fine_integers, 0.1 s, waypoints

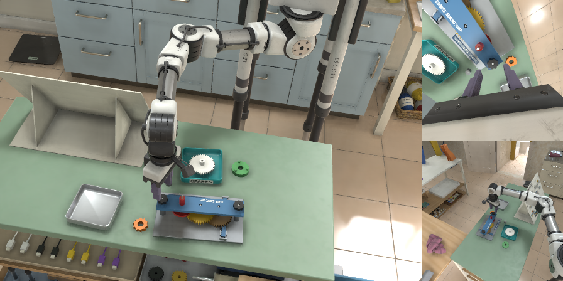R 791 -268 983, 0 -1 -100, 97 -23 0, 48. Base. Camera 1568 -28 2008, -69 -11 -72, -21 98 6
79139,-26799,98301,24566,19491,-76,4785,0,0,0

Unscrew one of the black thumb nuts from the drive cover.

79139,-26800,97901,24657,19377,-74,4785,-5,27,-2
